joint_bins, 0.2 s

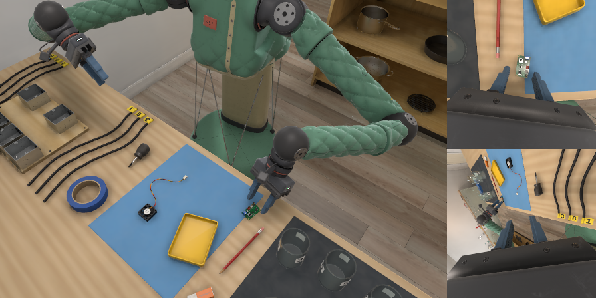R joints 69 50 -47 120 -76 72 -104, 673 -106 236, 11 74 -66, -12 -65 -75, 35. L joints 33 64 -21 118 -110 88 12, 716 435 36, 39 -17 -91, -41 -91 0, 48. Torso joints 493. Camera 1195 587 847, -57 -31 -76, -48 88 0

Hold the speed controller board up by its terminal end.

130 127 127 128 127 132 124 80 127 127 127 127 127 126 127 110 128
